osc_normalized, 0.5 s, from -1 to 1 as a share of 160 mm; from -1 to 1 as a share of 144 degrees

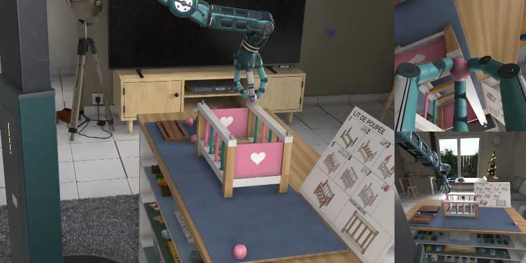R 560 -236 208, 8 -20 -98, 39 -90 22, 25, tips 0 -21 152, 18 10 151, -18 10 152. Base. Camera -617 -1673 795, 52 77 -36, 84 -54 4

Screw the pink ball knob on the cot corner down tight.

[0.007, -0.004, -0.003, -0.001, 0.002, -0.418, 0.86, 0.000, 0.000, 0.000, 0.000, 0.000, 0.000, 0.000, 0.000, 0.000, 0.000, 0.000, 0.000]
